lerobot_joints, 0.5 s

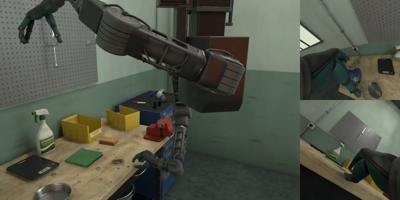R joints -16 23 -62 85 -89 -102 123, 264 -210 18, 66 -49 -57, 46 -34 82, 8, tips 15 30 125, 15 63 125, 6 43 75, -10 40 66. L joints 110 5 -70 63 66 -98 53, 608 -30 659, 0 0 -100, -100 0 0, 96, tips 15 12 123, 21 -106 124, 4 -106 125, -13 -107 122. Torso joints 586. Base. Camera 355 887 670, -15 -95 -26, -99 15 0
{"right_j1.pos": -16.1, "right_j2.pos": 22.9, "right_j3.pos": -61.6, "right_j4.pos": 85.0, "right_j5.pos": -89.4, "right_j6.pos": -102.0, "right_j7.pos": 122.6, "right_grip.pos": 9, "right_thumb_x.pos": 14.8, "right_thumb_y.pos": 29.9, "right_thumb_z.pos": 124.6, "right_index_x.pos": 15.2, "right_index_y.pos": 63.1, "right_index_z.pos": 125.4, "right_middle_x.pos": 6.3, "right_middle_y.pos": 43.4, "right_middle_z.pos": 74.5, "right_ring_x.pos": -10.0, "right_ring_y.pos": 40.3, "right_ring_z.pos": 66.2, "left_j1.pos": 110.4, "left_j2.pos": 4.9, "left_j3.pos": -69.5, "left_j4.pos": 62.7, "left_j5.pos": 66.4, "left_j6.pos": -98.4, "left_j7.pos": 53.0, "left_grip.pos": 100, "left_thumb_x.pos": 15.1, "left_thumb_y.pos": 12.0, "left_thumb_z.pos": 123.1, "left_index_x.pos": 21.1, "left_index_y.pos": -105.7, "left_index_z.pos": 124.2, "left_middle_x.pos": 4.0, "left_middle_y.pos": -106.2, "left_middle_z.pos": 125.3, "left_ring_x.pos": -12.5, "left_ring_y.pos": -106.9, "left_ring_z.pos": 121.5, "t1.pos": 585.8, "forward.pos": 0.0, "left.pos": 0.0, "turn_left.pos": 0.0}

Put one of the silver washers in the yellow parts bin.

{"right_j1.pos": -17.9, "right_j2.pos": 21.8, "right_j3.pos": -59.0, "right_j4.pos": 84.9, "right_j5.pos": -91.7, "right_j6.pos": -100.3, "right_j7.pos": 122.6, "right_grip.pos": 0, "right_thumb_x.pos": 14.9, "right_thumb_y.pos": 40.6, "right_thumb_z.pos": 124.7, "right_index_x.pos": 16.7, "right_index_y.pos": 53.6, "right_index_z.pos": 125.5, "right_middle_x.pos": 6.2, "right_middle_y.pos": 43.4, "right_middle_z.pos": 73.9, "right_ring_x.pos": -9.8, "right_ring_y.pos": 40.2, "right_ring_z.pos": 65.7, "left_j1.pos": 110.3, "left_j2.pos": 5.0, "left_j3.pos": -69.6, "left_j4.pos": 62.8, "left_j5.pos": 66.3, "left_j6.pos": -98.4, "left_j7.pos": 53.1, "left_grip.pos": 100, "left_thumb_x.pos": 15.1, "left_thumb_y.pos": 12.0, "left_thumb_z.pos": 123.1, "left_index_x.pos": 21.1, "left_index_y.pos": -105.7, "left_index_z.pos": 124.2, "left_middle_x.pos": 4.0, "left_middle_y.pos": -106.2, "left_middle_z.pos": 125.3, "left_ring_x.pos": -12.5, "left_ring_y.pos": -106.9, "left_ring_z.pos": 121.5, "t1.pos": 586.7, "forward.pos": 0.0, "left.pos": 0.0, "turn_left.pos": 0.0}
